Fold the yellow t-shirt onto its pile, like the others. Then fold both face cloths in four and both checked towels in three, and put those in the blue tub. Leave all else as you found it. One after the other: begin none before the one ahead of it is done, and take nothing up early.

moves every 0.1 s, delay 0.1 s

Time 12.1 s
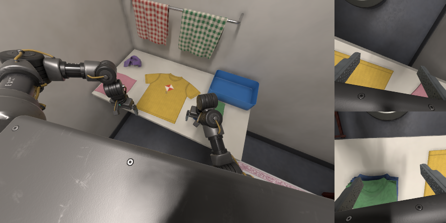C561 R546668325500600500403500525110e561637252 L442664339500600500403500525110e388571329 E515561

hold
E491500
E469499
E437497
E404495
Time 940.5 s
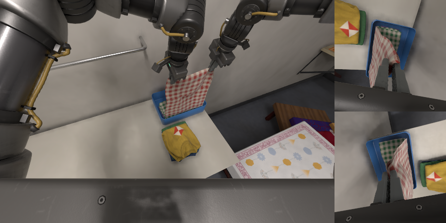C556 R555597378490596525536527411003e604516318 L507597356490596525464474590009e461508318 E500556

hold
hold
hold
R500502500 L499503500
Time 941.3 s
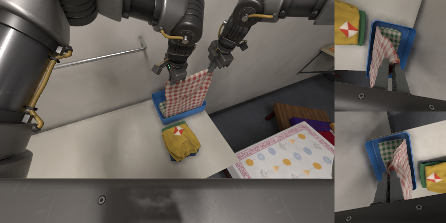C556 R555600379491597524536525410003e602517319 L507600357490596524464474590009e461511320 E500556

R498510507 L497509507
R497509509501500501500 L496509509
R496508509 L495508511
R495507510501500500500 L495507511501500500500
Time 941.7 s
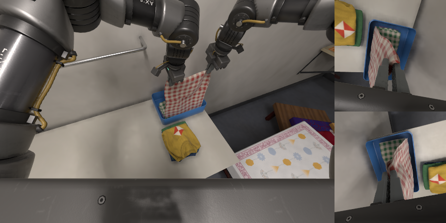C556 R554604383490596524536526410003e600521321 L505604361490596524464474590009e460514321 E500556

R495507511 L495508512
R496508510501500500500 L495508511501500500500
R496509509502500501500 L496508510502500501500
R497509509 L496508509502500501500
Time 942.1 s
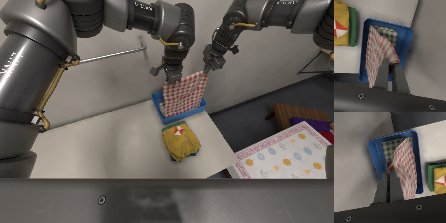C556 R552608387490596526536528411003e597524323 L503608366489596526464472589009e461517322 E500556

R497508508502500501500 L497509509502500501500
R496508508 L496509510
R495509509502500500500 L496509509502500500500
R495509509502500500500 L495509510502500500500
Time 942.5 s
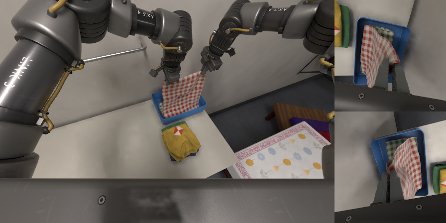C556 R550612391489595528536530412003e594527325 L501612370488595529464469588009e460520323 E500556

R496509509502500501500 L496509509502500501500
R497509509502500501500 L497509509
R497509509 L497509509502500501500
R497509508502500501500 L496509509
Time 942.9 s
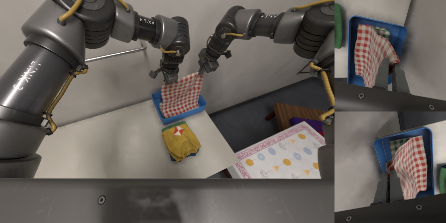C556 R549616395488595530535533412003e591531327 L500616374487594531465467587009e461524324 E500556

R496509508 L496509509502500500500
R496509509502500500500 L496509510
R496508509502500500500 L496508510502500501500
R496508509502500501500 L496508509
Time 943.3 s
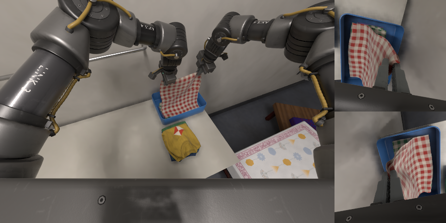C556 R547620399488594533535535413003e589535328 L498620379487593533465464587009e462528325 E500556

R496509509 L496508509502500501500e499513503
R497509509502500501500e491505503 L496508510
R496508510e492505502 L495509510502500500500
R495507510502500501500 L496508510502500500500
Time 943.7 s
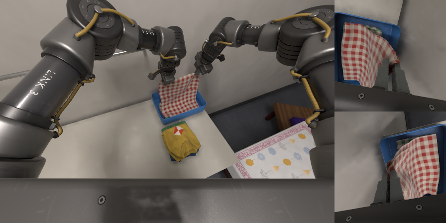C556 R545624403486593535535538414003e586537329 L496623383486592535465462586009e462532326 E500556

R496508509503500501500 L495508510502500501500
R497508509503500501500 L496508510503500501500e500512502
R497508510502500501500 L497508510503500501500e499516503
R496508510502500500500 L496508510502500501500
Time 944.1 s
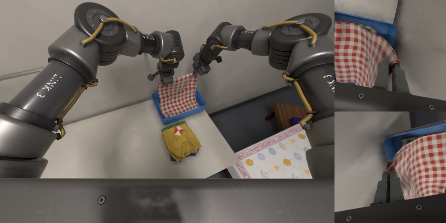C556 R544627408485591538534541415003e582542330 L494627387484591538466458584008e462538327 E500556

R495508510503500501500 L495508510502500501500
R495508510503500501500 L495508510503500501500e499513501
R496508509502500501500 L496507510503500501500e499513501
R496507510502500501500 L496508511502500501500e501512500
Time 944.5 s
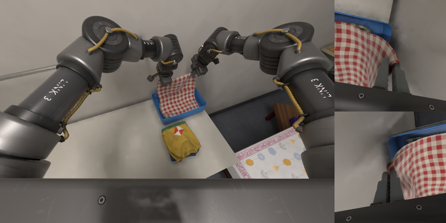C556 R542631412484590541534544417003e579546331 L493631392483589541466455583008e462543327 E500556

R496507511503500501500 L496508511502500501500e502513500
R495508510503500501500 L495508510502500501500e500514501
R496507510503500501500 L496507510503500501500
R496507509 L496507509
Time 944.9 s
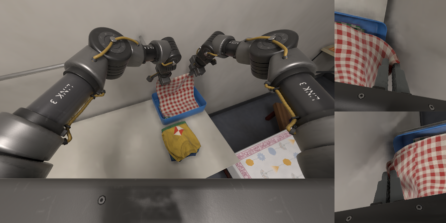C556 R540634416482588544533548419003e575551331 L491634396482588544467452581008e463549327 E500556

R496505509502500500500 L497506508502500500500
R498504507502500500500 L498504507502500500500e500510500
R498504504 L498503505e501510501
hold
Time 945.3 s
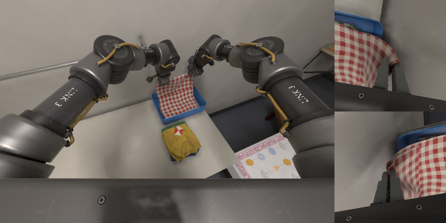C556 R539636419482587546533549420003e571555331 L489636400481587546467450580008e464553327 E500556

R500500501
hold
hold
hold
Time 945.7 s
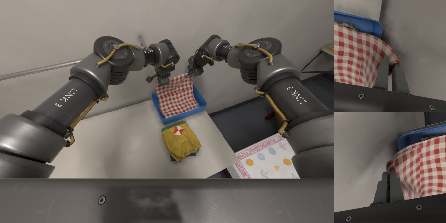C556 R539636420482587546533549420003e570555331 L489636400482587546467450580008e463553327 E500556

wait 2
R499498502501500501500 L499499503
R497497505 L498498506501500501500
R497498507501501501500 L497499507
R497501507501501501500 L497500507501500501500e502508498
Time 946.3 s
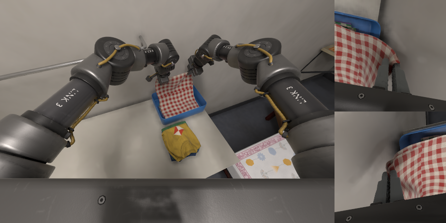C556 R538636421481586547533551420003e568556331 L489636401481586547468449580008e465554327 E500556

R498507505 L497505505
R498511503500500500500 L498512502499500500500
R499513500499500499500 L500514500
R501514499499500499500 L501514499499500499500
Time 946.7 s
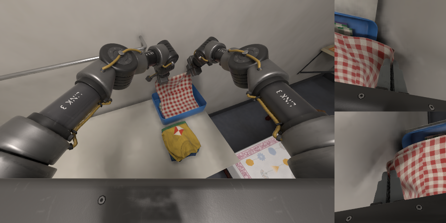C556 R537639423481586547532551420003e562561330 L488639403480586546468450580003e467559326 E500556

R502513496499500499500 L502513496499500499500
R502513493498500499500 L503512494499500499500
R503511492 L504512491498500499500
R503511491499500500500 L504511491
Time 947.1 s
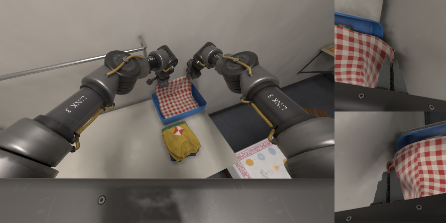C556 R538645421482588545532548419003e562565330 L489645401482587545467452581003e467562325 E500556

R505510491498500500500 L504510491498500500500
R504510490498500499500 L504510491498500499500
R503510490498500499500 L503510490498500499500
R503509490498500499500 L502509490498500499500
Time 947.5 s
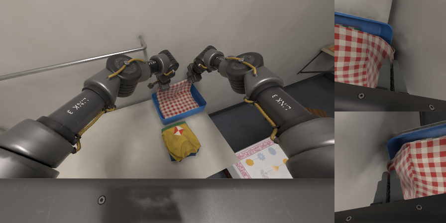C556 R539650417483589543533546418003e566565330 L490650397483589542467454582003e466564325 E500556

R503509490498500499500 L504509490498500499500
R505508490498500499500 L504508490498500499500
R505509489498500499500 L505509489498500499500
R504508489498500500500 L504508489498500499500
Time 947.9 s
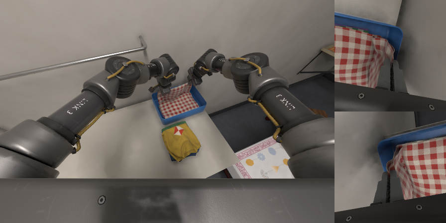C556 R542653413484590540533543416003e571565330 L492654393484590540466457584003e466566325 E500556

R504508489497500500500 L503509488498500500500
R505508489 L503508489498500500500
R504508488498499499500 L505508489498500499500
R505508488498499499500 L505508489498500499500
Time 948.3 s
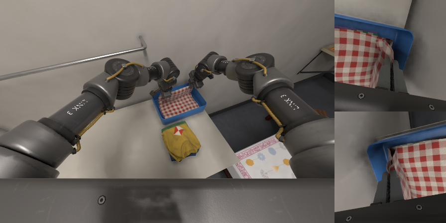C556 R543657408485592537534540415003e575565330 L494657388484592537466460585003e465567325 E500556

R504508489498500499500 L504508489497500499500
R504508489497500499500 L504508489497500499500
R504507489497500499500 L504508489498500499500
R505508489497500499500 L504508488498500499500
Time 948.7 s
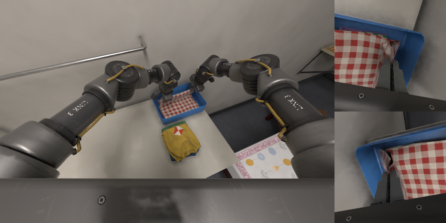C556 R545661403486593534535537414003e577566329 L496661384486593534465463586003e465569324 E500556

R504508489497500499500 L504507489497500499500
R504507489498500499500 L505507489497500499500
R504507489498500499500 L505507489497500499500
R504508488497500499500 L505508488497500499500
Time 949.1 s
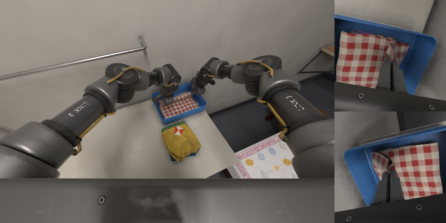C556 R547664399487594531535533412003e580567329 L498664379487594530465467588003e465571324 E500556

R505507489497500499500e502498500 L504508488497500498500
R505507489497500499500 L504507488497500498500
R504506490497500499500 L503506490498500499500
R503506490498500499500 L504506491498500499500
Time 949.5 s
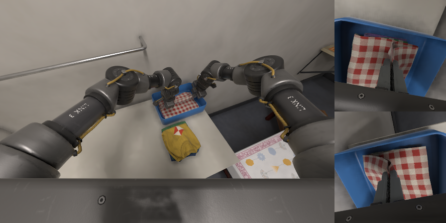C556 R549668394489596526536529411003e581567329 L500668374489596526464472589003e464573324 E500556

R503504492498500499500 L503504493
R502503494 L502503495499500500500
L501502497499500500500
hold
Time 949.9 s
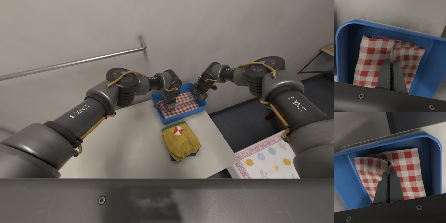C556 R550669391490596524536526410003e582567329 L501670371490596524464474589003e464574323 E500556

R500500500
hold
hold
R501500499499500499500 L500500499
R501501497 L501501497499500499500
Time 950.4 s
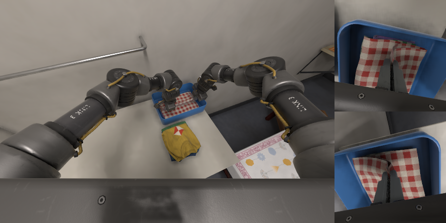C556 R550670391490597524536526410003e582567329 L501670371490597524464474589003e464574323 E500556

R501502496498500499500 L501502496498500499500
R502503495498500499500 L502503495497500499500
R502504494497500499500 L503503494497500499500
R503504493497500499500 L503504493497500499500
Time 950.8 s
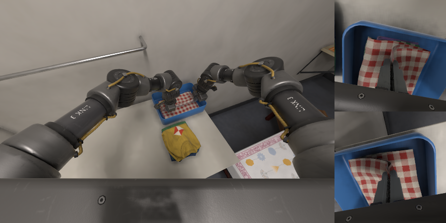C556 R551671389492597521536522410003e581568329 L502671369491598520463478590003e465575323 E500556

R503504493497500499500 L503504493497500499500
R503504493497500498500 L502504493497500498500
R503504493496500498500 L502504492497500498500
R503504493496500498500 L502504492496500499500e503499499
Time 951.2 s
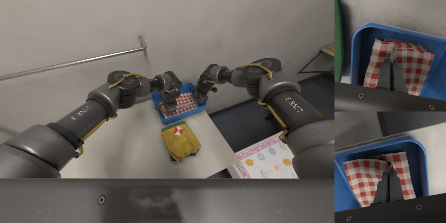C556 R552673386494599516537517409003e579569329 L503673366494598516463483591003e464576323 E500556

R502504494497500499500 L503503493497500499500
R502503494498500499500 L503502495498500499500
R503502495498500499500 L502503496498500499500
R501501497498500499500 L501502497498500499500
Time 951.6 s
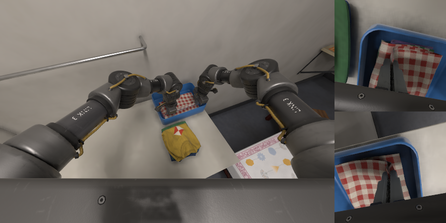C556 R554674383495599512537513408003e579569329 L504674363495599512463487592003e465576322 E500556

R500501498 L500501498
hold
hold
hold
R500499500500500500516 L500499499500500500516
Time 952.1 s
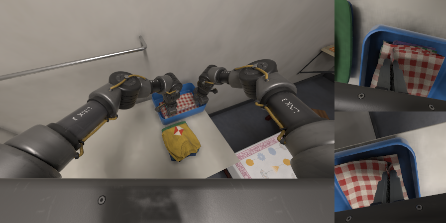C556 R554674383496599511537512408003e578570329 L504674363496599511463488592003e465577322 E500556

R500499499 L500499499
R500498498 L500498499
R501498498 L501498498
hold
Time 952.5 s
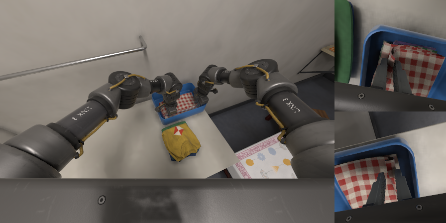C556 R554674382496599511537512408019e579569329 L505674363496599511463488592019e465576323 E500556

R501499499 L501499498
R500499499
hold
hold
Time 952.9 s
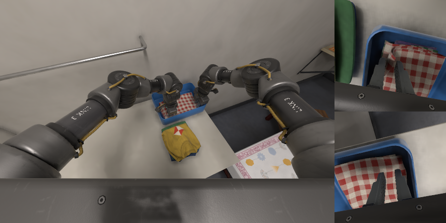C556 R554674382496599511537512408019e580568329 L505674362495599511463488592019e465576323 E500556

hold
hold
R500498499 L500498500
R500496499 L500496499
R501494499499500500500 L500494499499500500500
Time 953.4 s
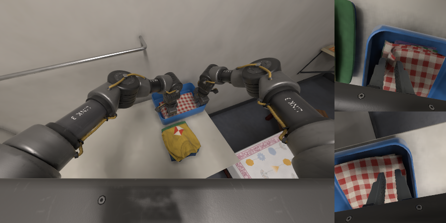C556 R554673382496599511537512408019e580568329 L505673362496599511463488592019e464576323 E500556

R501492498 L500492499
R500491498499500500500 L500491499498500499500
R500490499499499500500 L500490499
R500489500499499500500 L500490499
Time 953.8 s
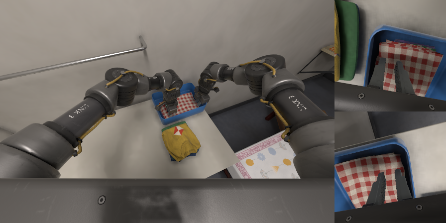C556 R554669381496599510538510408019e581565329 L505669362496600509462490592019e463573324 E500556

R500489500 L500489499499500500500
R500490499 L500489500
R500489500 L500490500500500500500
R500490500 L500491499501500500500
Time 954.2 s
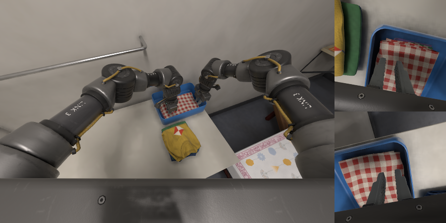C556 R554664381496599509538510408019e583561329 L505665361496600509462491592019e462570325 E500556

R500492499 L500491499
R500493500501500500500 L500493500
R500495500 L500495501
L500498500500500501500
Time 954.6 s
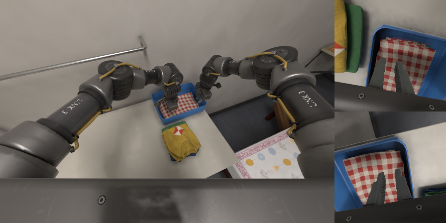C556 R554662381496599510538511408019e585559329 L505662361497600509462490592019e461568326 E500556

R500499500
hold
hold
R499493500500500500505 L499493499501500500505
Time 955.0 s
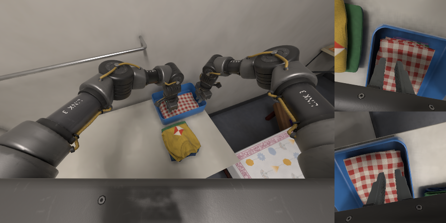C556 R554661381496599510538511408019e585559329 L505661361496599509463490592019e461568326 E500556

R500486499501501500515 L498485499501500500515
R501477499 L497477498501500500500
R503471499501500501523 L497471496502500500520e487479506
R504467497502500501500 L495467494502500501500e488470506
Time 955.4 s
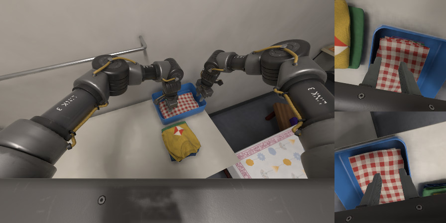C556 R555653381495599511537512408047e589553329 L504653360496599512463487592047e457562328 E500556

R505465496502500501511 L494465492502501501511e488463505
R506464496502500501500 L493465490502500501500e490460504
R507466496502500501510 L492466490502500501510e492458501
R508467494502500501500 L492467488502500501500e494457499
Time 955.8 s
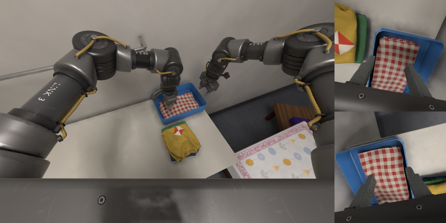C556 R558638380494599515537516409068e597542327 L501638357494599516463483591069e452545330 E500556

R510467491502500501509 L491467486502500501509e494457497
R513468488503500502500 L490468483502500501500e494459495
R515470486503500502510 L490469481503500501510e494461493
R517470484502500501500 L490469478503500501500e493466493
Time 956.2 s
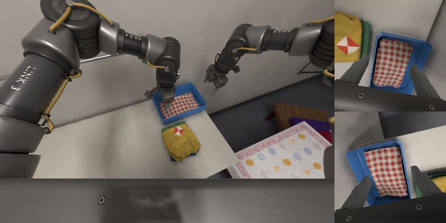C556 R563624375492598520536521409087e609533321 L497624350493598520463479591088e449527327 E500556

R518471483502500501508 L489471477502500502508e492471493
R518474483502500501500 L488474478502500501500e495468490
R518478484502500501503 L490478480501500501504e497469489
R515483487 L492482483501500501500
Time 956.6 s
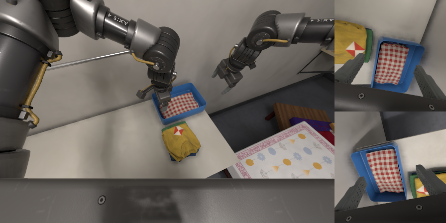C556 R571612368490597523536525410098e620526312 L492612340491597524464475590100e446514324 E500556

R511488490501500500500 L495488487
R505494495 L497494494
hold
hold
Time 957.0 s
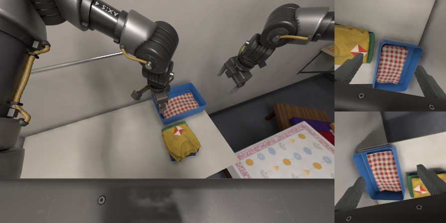C556 R574609365490597524536526410098e624524309 L491609337491597524464474590100e445510322 E500556

hold
hold
L500500499
hold
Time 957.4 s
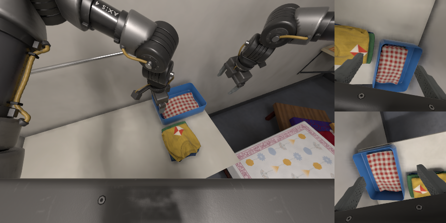C556 R574609365490597524536526410098e624524309 L491609337491597524464474590100e445511322 E500556

hold
hold
hold
hold
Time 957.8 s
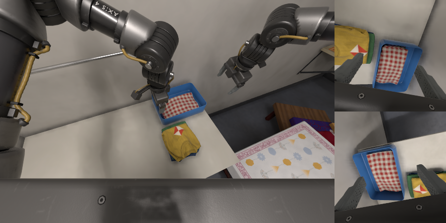C556 R574609365490597524536526410098e624524309 L491609337491597524464475590100e445511322 E500556

hold
hold
hold
hold
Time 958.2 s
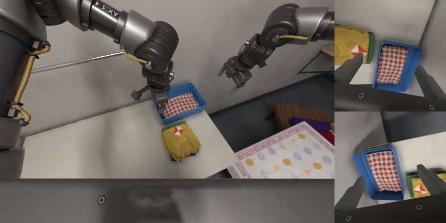C556 R574609365490597524536526410098e624524309 L491609337491597524464474590100e445511322 E500556

hold
hold
hold
hold
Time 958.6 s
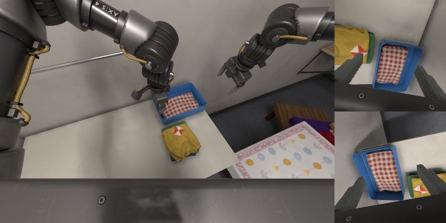C556 R574609365490597524536526410098e624524309 L491609337491597524464474590100e445511322 E500556

done
